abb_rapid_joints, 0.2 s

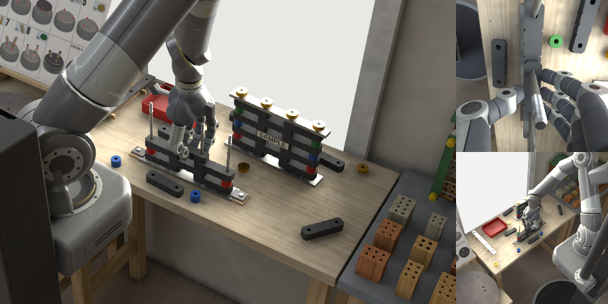R joints 33 37 42 127 -61 36 36, 491 29 932, 5 0 -100, 100 5 5, 19, tips 0 -23 174, 30 20 177, 0 20 178, -30 21 177. Torso joints 847. Base. Camera -554 -716 1975, 66 40 -63, 56 -83 6
MoveAbsJ [32.8,37.1,41.8,126.9,-60.6,36.1,36.2], vmax, fine, tool0;
g_MoveTo 19.4;
Set_thumb [0.0,-22.6,174.3];
Set_index [30.3,19.8,177.4];
Set_middle [0.0,20.1,177.6];
Set_ring [-30.3,20.8,177.1];
Set_torso [846.9];
Set_base [0.0,0.0,0.0];

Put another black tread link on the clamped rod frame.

MoveAbsJ [32.8,37.0,41.7,126.9,-60.7,36.0,36.3], vmax, fine, tool0;
g_MoveTo 4.9;
Set_thumb [0.0,-13.6,171.3];
Set_index [30.3,14.8,176.4];
Set_middle [0.0,14.1,175.6];
Set_ring [-30.3,15.8,176.1];
